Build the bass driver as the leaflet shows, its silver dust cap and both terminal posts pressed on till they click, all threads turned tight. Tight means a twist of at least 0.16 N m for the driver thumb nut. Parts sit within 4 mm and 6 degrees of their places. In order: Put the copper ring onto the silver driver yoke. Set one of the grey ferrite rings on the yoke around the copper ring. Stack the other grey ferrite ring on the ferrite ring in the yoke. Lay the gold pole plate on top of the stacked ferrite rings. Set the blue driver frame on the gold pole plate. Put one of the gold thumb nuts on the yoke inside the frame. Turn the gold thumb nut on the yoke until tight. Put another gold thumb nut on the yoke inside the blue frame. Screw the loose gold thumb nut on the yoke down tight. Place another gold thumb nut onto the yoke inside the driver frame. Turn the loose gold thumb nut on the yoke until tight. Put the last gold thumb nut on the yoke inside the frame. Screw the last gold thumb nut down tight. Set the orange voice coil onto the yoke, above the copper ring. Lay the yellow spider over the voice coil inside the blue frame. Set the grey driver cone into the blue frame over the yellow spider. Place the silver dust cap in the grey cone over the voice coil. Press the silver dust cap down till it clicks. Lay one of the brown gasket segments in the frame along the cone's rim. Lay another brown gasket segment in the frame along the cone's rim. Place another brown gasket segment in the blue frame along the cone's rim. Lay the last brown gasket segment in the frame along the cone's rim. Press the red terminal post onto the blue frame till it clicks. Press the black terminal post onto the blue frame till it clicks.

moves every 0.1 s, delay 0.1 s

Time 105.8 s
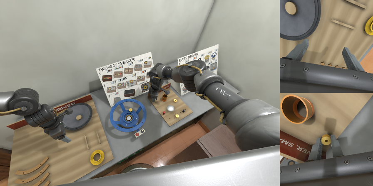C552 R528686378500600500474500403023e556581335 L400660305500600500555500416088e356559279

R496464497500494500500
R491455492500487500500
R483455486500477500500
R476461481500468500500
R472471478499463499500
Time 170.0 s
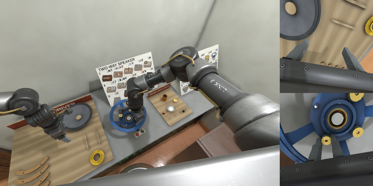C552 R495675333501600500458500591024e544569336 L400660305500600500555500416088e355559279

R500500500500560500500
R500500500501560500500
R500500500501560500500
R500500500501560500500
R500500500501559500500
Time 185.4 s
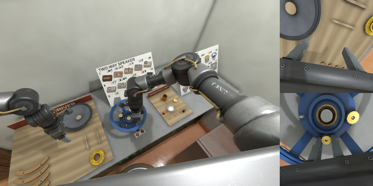C552 R495675333501600500507500600024e546574336 L400661305500600500555500416088e356559279

R500500500501560500500
R500500500501559500500
R500500500501560500500e504512497
R500500500501560500500e501504499
R500500501500560500500e500501500
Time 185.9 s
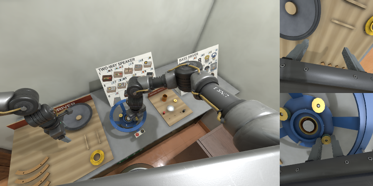C552 R495675333500600500587500549024e550581334 L400660305500600500555500416088e355559279

R500500501500559500500e499500500
R500500501500560500500e499498501
R500500501501559500500e499499500
R500500501501560500500e499499500
R500500501501560500500e500500500
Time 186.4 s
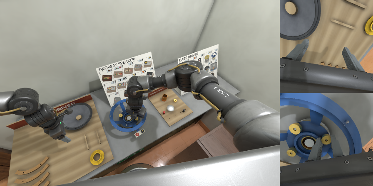C552 R495675333500600500589500454024e550581335 L400660305500600500555500416088e355559279

R500500501500561500500e500500500
R500500500500560500500e500501500
R501500500500559500500e500497501
R501500500501559500500
R501500500501560500500e499499500
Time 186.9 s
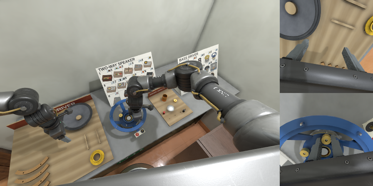C552 R495675333500600500510500400024e550581334 L400660305500600500555500416088e355559279

R501500500500560500500
R501500500500560500500e498497501
R500500500500560500500
R500500500500557500510
R500500500500541500509e502507498
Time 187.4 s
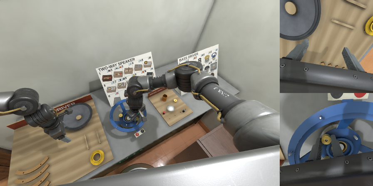C552 R495675333500600500422500437024e550581334 L400660305500600500555500416088e356559279

R501500500500523500500
hold
hold
hold
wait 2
R500499500500481500500
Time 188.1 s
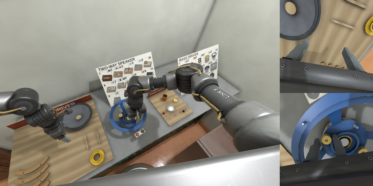C552 R495675333500600500407500463033e551583334 L400660305500600500555500416088e355559279

R500499500500462500500
R499499500500451500500
R500500499500449500500
R500500499500448500500e493484504
R500499500500451500467
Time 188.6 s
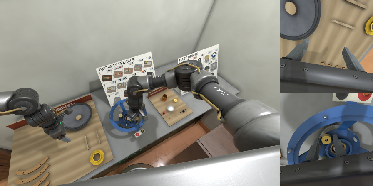C552 R495675333500600500441500419033e550580335 L400660305500600500555500416088e355559279

R500499500500465500500
R500499500500481500500
R500500500500493500500
hold
hold
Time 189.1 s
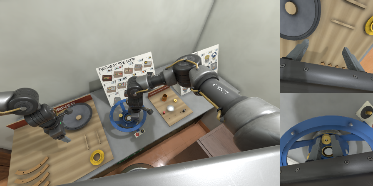C552 R495675333500600500488500401023e548575336 L400660305500600500555500416088e356559279

hold
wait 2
R500500500500519500500
R500500500500538500500
R501501500500551500500
R501501500500550500500
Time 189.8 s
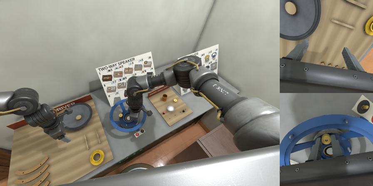C552 R495675333501600500467500406023e548577335 L400660305500600500555500416088e355559279

R500501500500534500500
hold
R500501500500504500500
hold
hold
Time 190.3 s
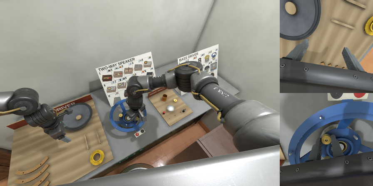C552 R495675333501600500428500431024e550581334 L400660305500600500555500416088e355559279

R500500500
R500500500500500500510e499496501
hold
hold
hold
R500498500
